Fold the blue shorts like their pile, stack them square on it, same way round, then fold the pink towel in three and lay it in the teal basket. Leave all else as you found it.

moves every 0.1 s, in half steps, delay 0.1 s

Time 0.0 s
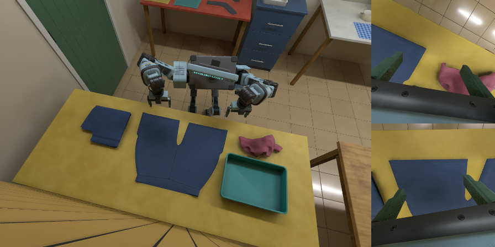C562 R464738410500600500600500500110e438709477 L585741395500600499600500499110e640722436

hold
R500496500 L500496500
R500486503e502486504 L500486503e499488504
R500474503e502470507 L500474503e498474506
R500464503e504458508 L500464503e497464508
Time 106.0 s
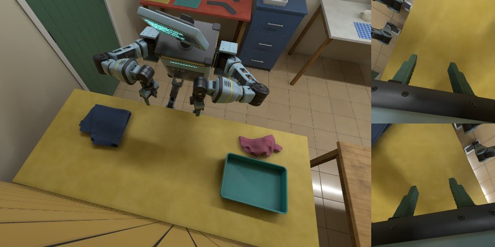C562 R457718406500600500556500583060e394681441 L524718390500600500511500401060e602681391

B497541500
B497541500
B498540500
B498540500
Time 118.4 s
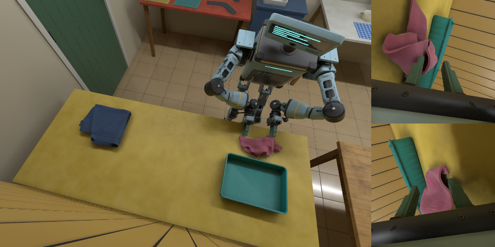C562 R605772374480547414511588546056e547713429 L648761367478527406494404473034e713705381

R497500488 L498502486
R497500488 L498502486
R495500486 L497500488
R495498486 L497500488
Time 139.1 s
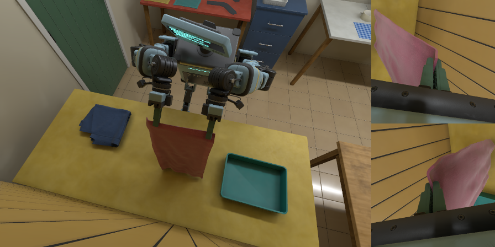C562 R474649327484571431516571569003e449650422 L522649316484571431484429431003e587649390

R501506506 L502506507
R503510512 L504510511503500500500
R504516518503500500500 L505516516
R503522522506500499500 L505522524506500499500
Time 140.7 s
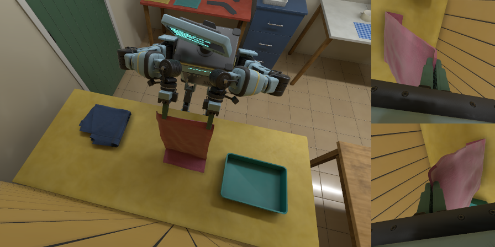C562 R479674352486580441518560578003e429658427 L528674340486580441482439423003e608655387

R508536536507500498500 L508536536508500499500
R508538536507500498500 L508536536506500499500
R508538536507500500500 L508538536506500499500
R508536536507500500500 L508538536507500498500
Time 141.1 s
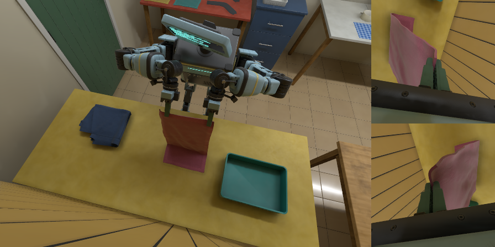C562 R481683360488582445518557580003e425661428 L530683349487582444481443420003e612658386

R508536536507500498500 L508536536508500499500
R509538534507500498500 L508536536508500499500
R508538536507500498500 L507538538507500498500e510504500
R508538536508500499500 L508538536507500498500
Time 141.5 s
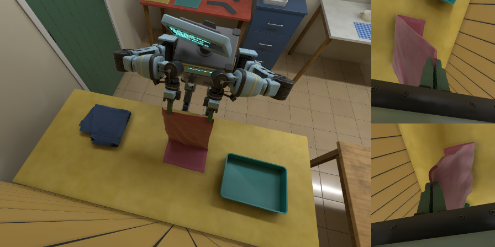C562 R483691368488585449519553583003e422664429 L532691357488585449481447417003e614660386

R508538536508500499500 L508536536508500499500
R509538534508500499500e493508502 L508538536511500498500
R508538536511500498500e493506502 L508538536511500498500
R508538536512500497500 L508538536510500497500
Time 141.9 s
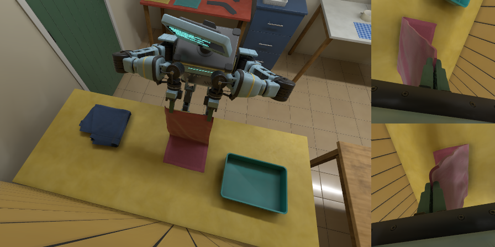C562 R485699376489588454519548586003e421666429 L534699364489588454480453414003e616662385

R508538536511500496500 L507538538511500496500
R508542536511500498500 L507540538512500497500
R508538536511500498500 L508538536511500498500
R510538537512500497500 L508538536511500498500
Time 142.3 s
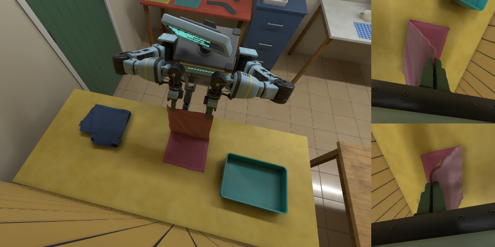C562 R486708384491592461520540589003e419669429 L535708373491592461479460411003e617665384

R508538536512500497500 L508538536512500497500
R508538536511500498500 L508540536512500497500
R508540536510500497500 L508540536511500498500e502512497
R509540534510500497500e496512499 L508538536511500498500e500510497
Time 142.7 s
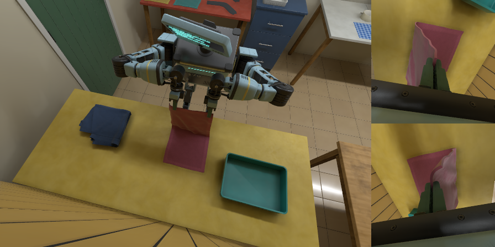C562 R488716392492595469521532592003e418673428 L537717380493595469479468408003e617669383

R508538536511500498500 L508538536512500497500e498512496
R508538536512500497500 L507538538512500497500
R508540536512500497500 L507538535511500498500
R507538535511500498500 L508538536511500498500
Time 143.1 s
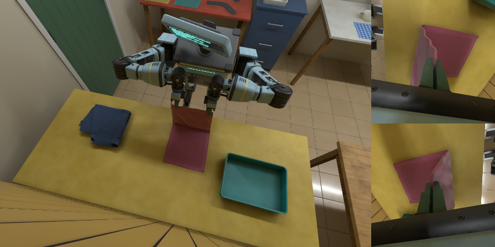C562 R490725400495597476522524594003e418677427 L539725389494597476478476405003e617672382

R509538534511500498500 L508540536512500497500
R509536532510500497500 L508536533510500497500
R507534530510500497500 L506534532510502497500
R506530529510500497500 L506530529508500499500
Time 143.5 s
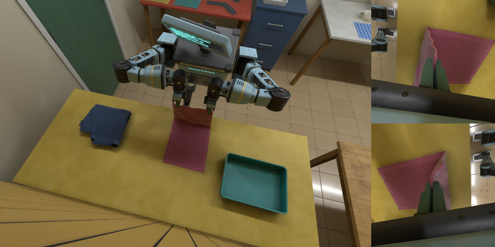C562 R492733407496599483522517596003e418681426 L541733396496599484478483404003e616676380

R505528526510500497500 L507528525508500499500
R505522521507500498500 L506522519507500498500
R504520518506500499500e501502498 L503518517506500499500
R503516512506500499500e501502498 L502516514506500499500
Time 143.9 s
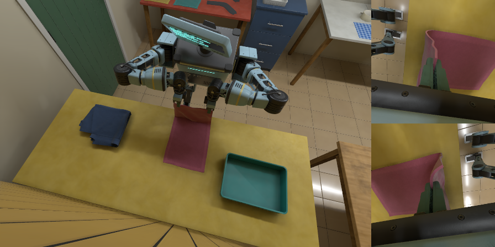C562 R493739413498599489522511597003e418684425 L542739401498599489478489403003e615679379

R503512510 L503512512
R502508507 L501508508503500500500
R501506506 L501506506
R500502503503500500500
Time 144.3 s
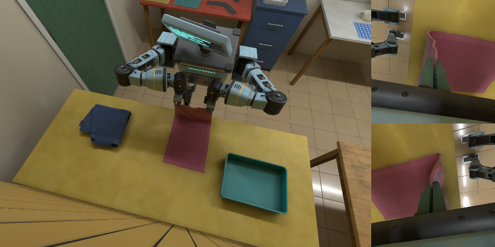C562 R494742415498600491523509597003e418685425 L542741403498600491478491403003e615681379

hold
R500500500
hold
hold
hold
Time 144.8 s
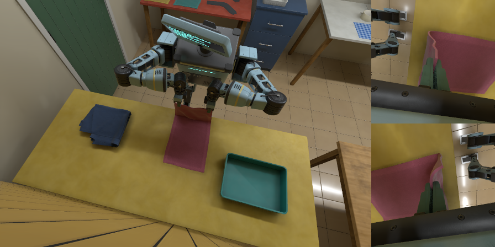C562 R494742415498600492523508597003e418685425 L542742404498600491478491403003e615681379

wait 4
R500502497 L501502498503500500500
R501504496503500500500 L501504496504500498500
R500506493506500499500 L502506491507500498500
R501508488510500497500 L499508487508500499500
R500512483512500497500 L500512483511500498500
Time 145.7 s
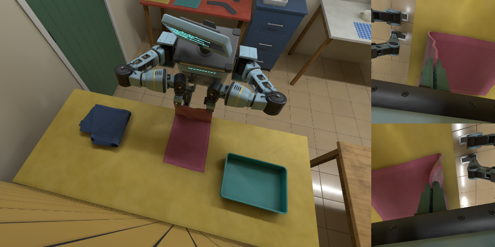C562 R494743413499600496523504597003e418687425 L543743402499600496478496403003e616683379

R500514480515500496500 L500514480515500496500
R501518476518500496500 L502518477521500495500
R500522473521500495500 L503522472521500495500
R501524471522500494500 L503524470521500495500
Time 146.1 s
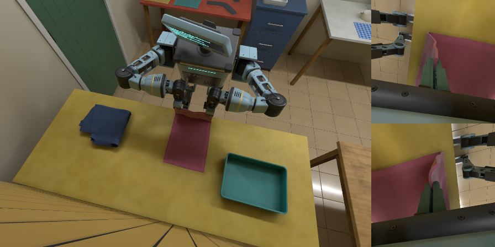C562 R494746409502600507523493597003e419691424 L543746397502600508478508403003e618688379

R501524471522500494500 L501524471522500494500e500518497
R500524473521500495500 L500524473522500494500
R500524473521500495500 L500524473521500495500
R501526471521500495500 L501526471521500495500
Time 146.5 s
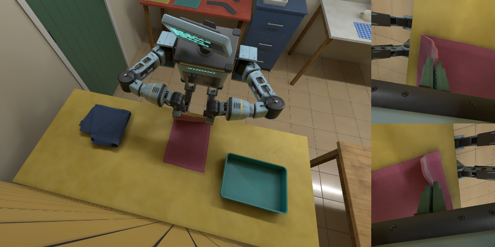C562 R494752402506597524522476594003e422697421 L543751391506597524478525406003e617692378

R501526471519500494500 L501526471521500495500
R499528472521500495500 L500528473521500495500
R497528473520500497500 L497528473521500495500
R497528473520500497500 L499528472519500494500
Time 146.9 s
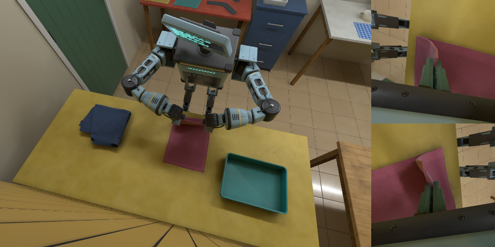C562 R494758396509592539521460589003e427703418 L543757385509592539479540411003e613699377

R497528473519500494500 L499530472519500494500
R496530472519500494500 L497530473521500495500
R496532472521500495500 L497530473521500495500
R496532472520500497500e543520482 L496532472519500494500
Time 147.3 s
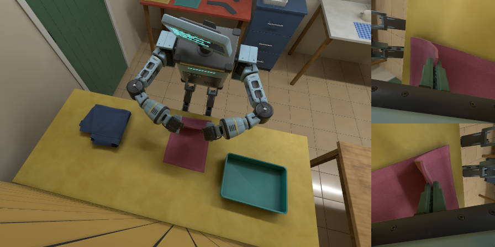C562 R494764390513584552519446582003e434709415 L542764378512584553481555418003e605705376

R496532475520500497500e546520482 L496532472518500496500
R495528476518500496500 L497528478517500497500
R497526480515500496500 L497526480515500496500
R497518483511500498500 L497518483512500497500
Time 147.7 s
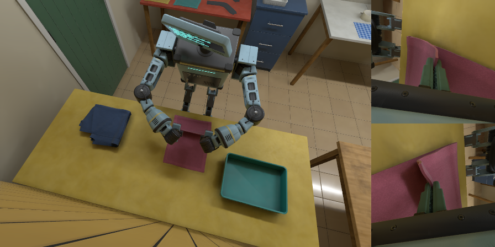C562 R493771384515575564517434573003e444714411 L541771373514575564483566427003e596711377

R498514489508500499500 L498516489510500497500
R498510493506500499500 L499510492
R498506496504500498500 L499506494504500498500
hold
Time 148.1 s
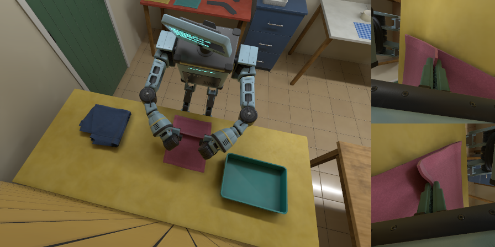C562 R492774381516571568516430570003e449716410 L541773370516571568484570431003e591714377

hold
R500500500
hold
R500500500500500500517 L500500500500500500517
hold
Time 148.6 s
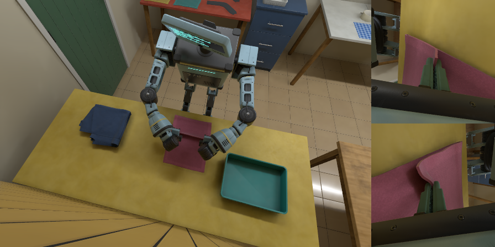C562 R492774381516571568516430569003e449716410 L541774370516571569484571431003e591714377

hold
hold
hold
R500500497 L498500499
R499500494 L498500496
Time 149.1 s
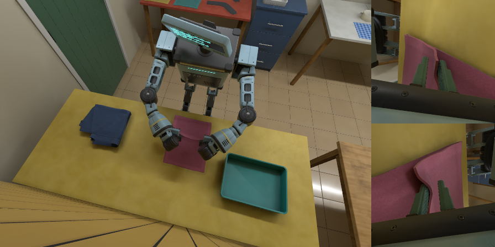C562 R492774381516571568516430569020e449716410 L541774370516571569484571431020e591714377

R499500492 L499500492
R498500489 L500500490
R498500486499500502500 L497500488497500500500
R496500485 L496500485
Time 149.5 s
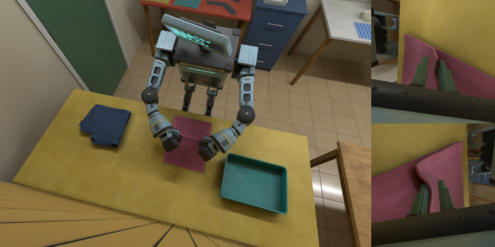C562 R492774379516571568516430569020e452716409 L540774368516571569484571431020e589714378

R494500481 L495500479497500500500
R495500476499500502500 L495500476
R496498475 L493498475497502500500
R493498475496500502500 L493498475496500502500
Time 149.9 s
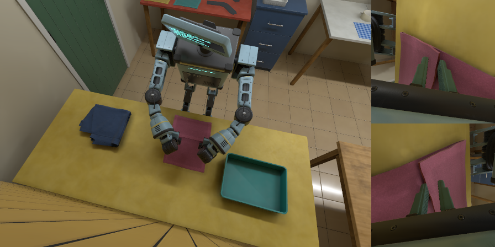C562 R491774374516572568516430570020e459715408 L539773363516572568484569430020e583714378

R492496474492502504500 L493496475493496500500
R492492474490508507500 L493492475488492496500e490482497
R495486474489512512500 L492486474484488495500e502472494
R492478474488516513524 L493478475482484494524
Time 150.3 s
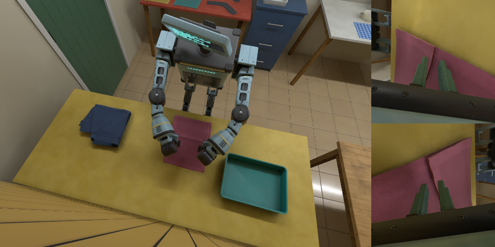C562 R489772368515577562524436573020e461713407 L537771357513577562489563423020e581710378

R492470477485518514500 L495470476480482493500
R491462478482518514500 L493462475479484495500
R493460480485516514500e469460502 L494460478479484495500
R493460480485516514500 L494462481480484493500
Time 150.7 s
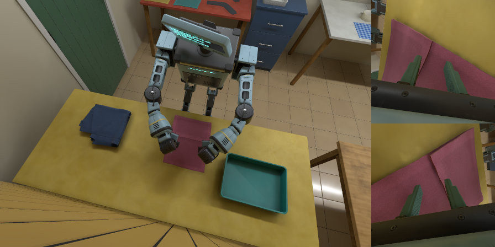C562 R487765364514585551538447576044e454705407 L536765352510585552501553415044e586703376

R493464480485516514500 L495464479480482493500
R491468478485518514500 L494466478481482496500
R491474478485518514500 L494474478481484496500
R493482480485518514500 L495482476480484493500
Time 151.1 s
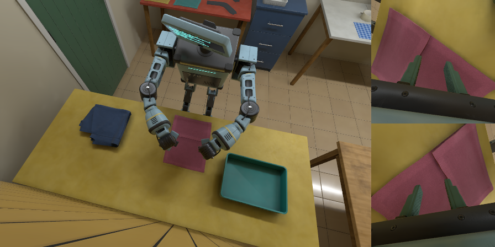C562 R486757359510591540553461575044e449699408 L535757348508591540515539409044e589697376

R492492477486522512500 L493492475484478495500
R493498475487528508500 L492498477484472498500
R495502474488530506500 L492502477486468499500
R495502474488532506500 L491502476487468501500e507490500
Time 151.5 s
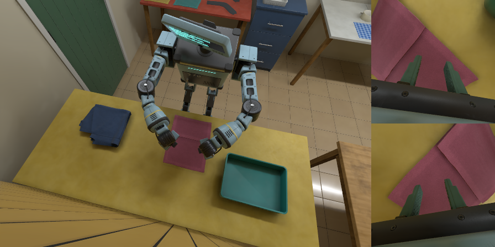C562 R484756354509595528569474567044e447697408 L534756343504596529533526409044e591694375

R493502475486532505500 L492504474486468499500
R492502477486532505500e484490505 L493504475484466501500
R493504475486534505500e490486503 L493504475486466502500
R495506474488534506500e495492504 L495506474487468501500
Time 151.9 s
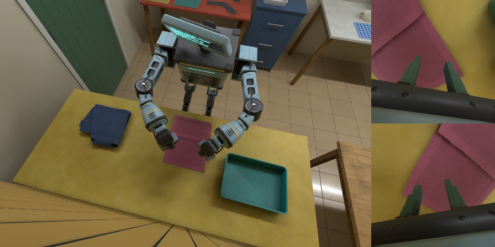C562 R483756348511598516585482550044e444695409 L532756337498598519555517418044e592693375

R493508472488532506500 L492510474486468499500
R492512474488532506500 L491512476486468499500
R492512474486532505500 L492510474487468501500
R492514474486532505500 L492512474486468499500
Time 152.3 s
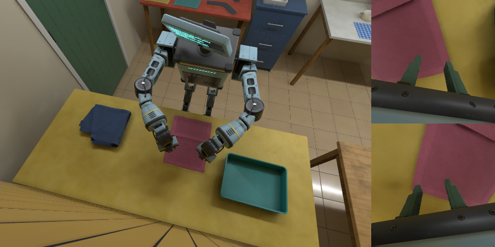C562 R481758343509600505596490527044e444695409 L530758331495600508574509433044e592693375

R492516474488532506500 L492516474486468499500
R493518475488530506500 L493518475487470501500
R494520478489528504500 L496520475487472501500
R494520478489526504500 L497520478487474501500e493500500
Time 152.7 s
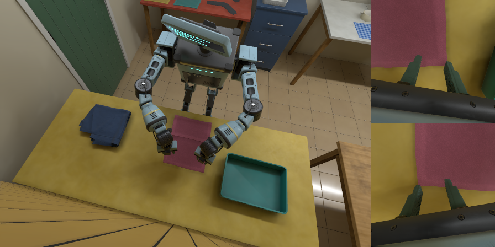C562 R479762337504600494600496504044e445697409 L529762326494600496588504452044e591694375

R493518480489524504500 L494520481490476500500
R495518484492520504500 L495518484492480501500
R496516485493516502500 L496516485492484501500
R497514488493514502500 L499514487493486500500
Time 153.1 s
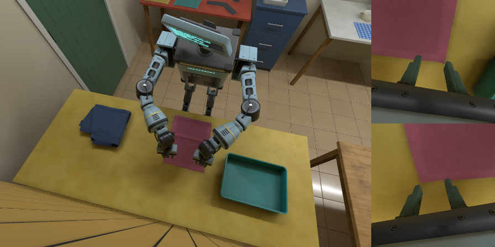C562 R478766333500599487599499487044e446698408 L527766322495599488595501468044e589695375

R497512490496512502500 L499512492496488499500
R498512493496510502500 L498510493496490499500
R496508495e504498498 L498508493497494500500
R498504496499504502500e506494499 L499506494497496500500
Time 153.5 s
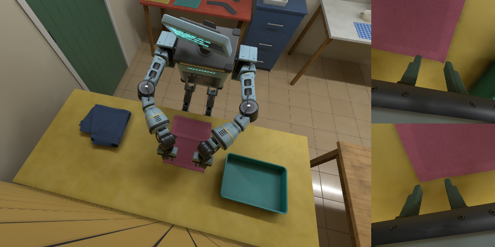C562 R477769331497599484598500479044e447699408 L527769320496599484597500476044e587696376

hold
hold
R500500500
hold
R500502500 L500502500
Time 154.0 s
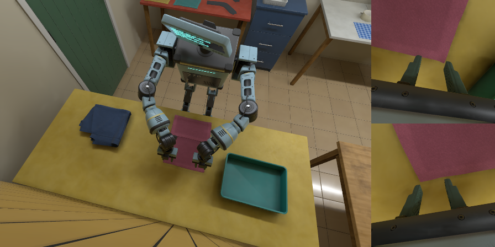C562 R477769330496599483597500478044e448699408 L527769319496598483597500477044e587697376

R500512500504500498500 L498512499506500499500
R500524500507500498500 L496524495508500499500
R500530500510500497500 L495528494508500499500
R501526498508500499500 L495526494508500499500
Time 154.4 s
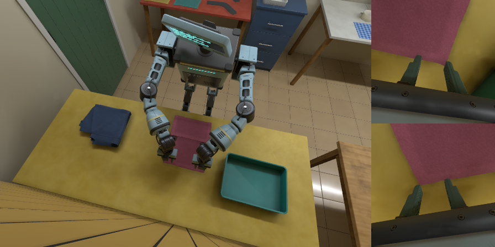C562 R477774330498599488597500478044e452702407 L526773318497599488597500477044e582701376

R502522501506500499500 L496522495507500498500
R500516500504500498500 L497516498504500498500
R500512500 L498510499
R501508498 L500508500
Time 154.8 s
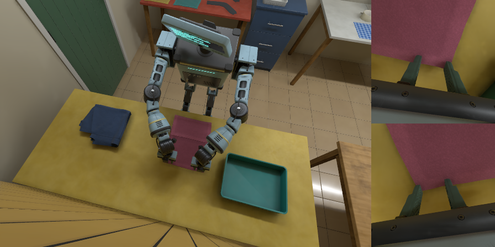C562 R477778330499600492597499478044e455706407 L526777317498600492597500477044e577705378

R501506498 L500506500
R500506500 L500506500
R500506500 L498506499
R498508499 L498506499
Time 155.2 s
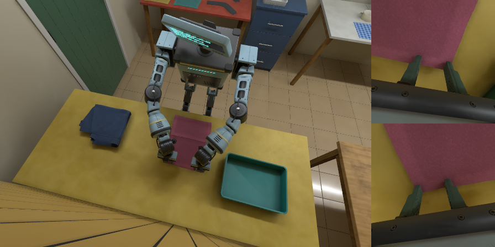C562 R477779330499600491597499478044e456707407 L526778317498600491597500477044e576706378

R500508500 L500506500
R500508500 L500506500
R498508499
hold
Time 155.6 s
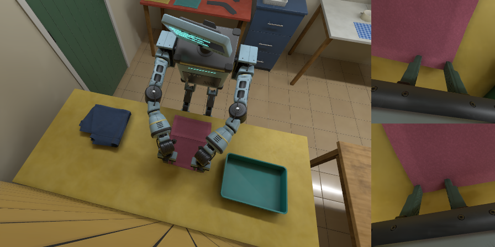C562 R477780330499600491597499478044e457707407 L526779317498600491597500477044e576706378

L500508500
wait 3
R500508500
hold
L500506500
R500506500502500501495 L500506500502500501494
R501508498
R501508498500500500500 L501508498
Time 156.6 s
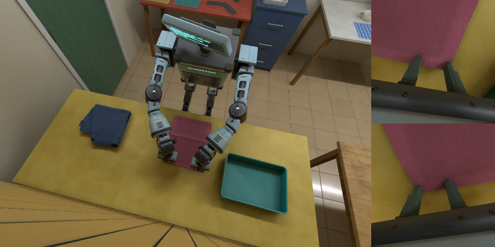C562 R478780330498600492597500478039e457707406 L525779317497600492597501477038e576706378

hold
L500506500
R501506498
R501506498500500500496 L498508499501500498497
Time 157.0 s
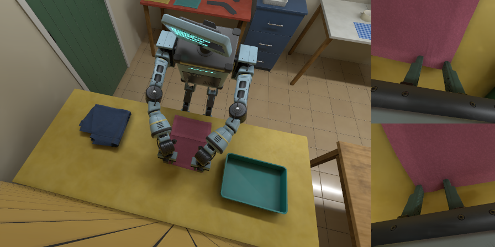C562 R478780330498600491597500478038e457707406 L525779317498600492597500477038e576706378

R503508500
L498508499
hold
R501508498 L500506500
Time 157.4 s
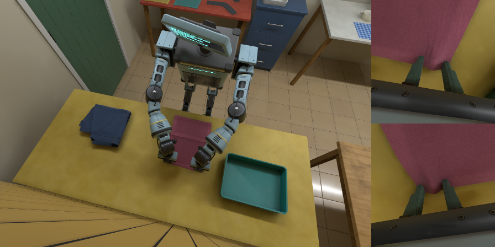C562 R478780330498600491597500477035e457707406 L525779317498600492597500477035e575706378

hold
R503508500500500500496 L497508500500498500496
hold
R503506500 L498508499
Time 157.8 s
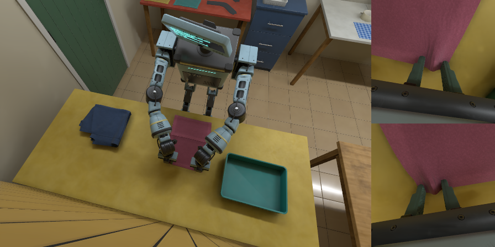C562 R478780330498600491597499477031e457707406 L525779318498600492598500478031e575706378

R503508500
hold
L497508500
R503508500502500501496 L497508500500500500496
R504508498
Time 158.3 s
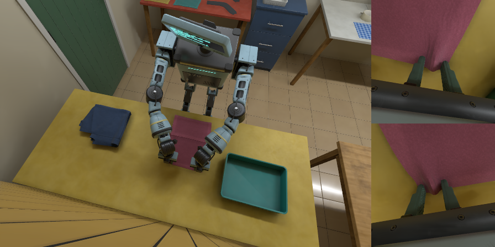C562 R478780330498600491597500477030e458707406 L525779318498600492598500478031e574706379

L497508500
L497508500
hold
R503508500
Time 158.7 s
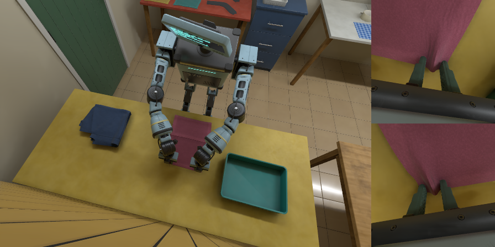C562 R479780330498600492597500477027e459708406 L524779318498600492598500478027e574706379

R503508500500500500496 L497508500500500500496
hold
R503508500 L497508500
hold
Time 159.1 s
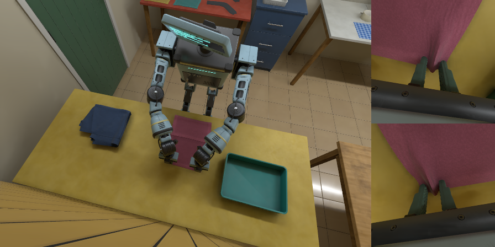C562 R479780330498600491597500477023e459708406 L524779318498600492598500478023e574706379

hold
hold
R503508500501500498496 L497508500500500500496
hold
R503508500 L497510500
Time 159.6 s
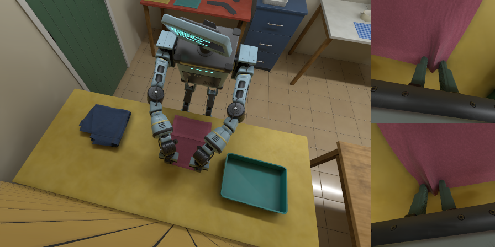C562 R480780329498600492597500477019e460708406 L523779318498600492598500478019e574706379

hold
L499508502
L497508500
R503508500500500500496 L497508500500500500496
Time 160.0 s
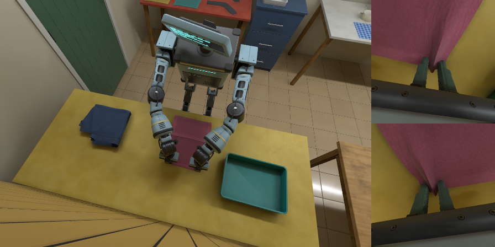C562 R480780329498600492597500477019e460708406 L523779318498600492598500478019e573707379

hold
R503508500
L500508500
hold
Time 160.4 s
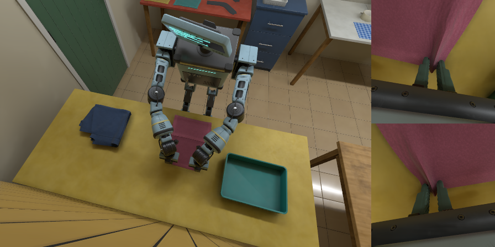C562 R480780329498600491597500477015e460708406 L523779318498600491598500478015e573706379

L497508500
R503506500500498500496 L497508500502502501496
R504508498
R504508498 L500508500
